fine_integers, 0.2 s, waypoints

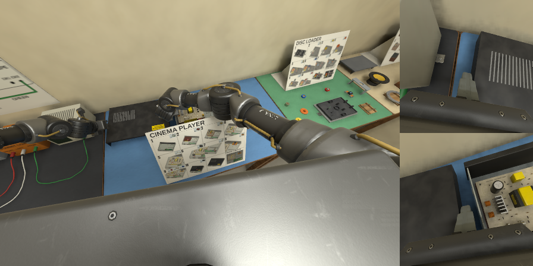R 632 88 43, 57 4 -82, 6 -100 0, 0. L 605 461 43, 57 3 -82, 6 -100 1, 0. Base. Camera 114 -10 701, 47 -8 -88, -17 -99 0
63151,8751,4322,-29754,-963,-9399,0,60548,46076,4271,-29812,-998,-9448,0,0,0,0

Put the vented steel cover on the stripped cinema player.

62991,9619,4280,-29749,-965,-9397,0,60631,45259,4335,-29748,-944,-9320,4,1,-1,7
